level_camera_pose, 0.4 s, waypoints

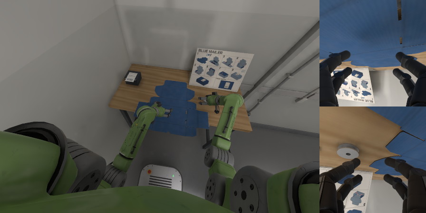R 336 640 496, -21 75 63, -96 -3 -29, 44, tips 18 -30 147, 18 30 146, -18 29 146, -18 -29 146. L 30 645 418, 40 69 60, -83 -1 56, 84, tips 18 50 146, 18 -50 147, -18 -50 147, -18 50 147. Base. Head 8 56. Camera 1580, 0 83 56, 100 0 0
R584660374479575563404497471044t500500500i500500500m500500500r500500500 L508661355540569560417499556084t500500500i500500500m500500500r500500500 B500500500 E500500

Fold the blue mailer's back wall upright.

R584660378464568563411496454044t500500499 L524663345550564558425500566084
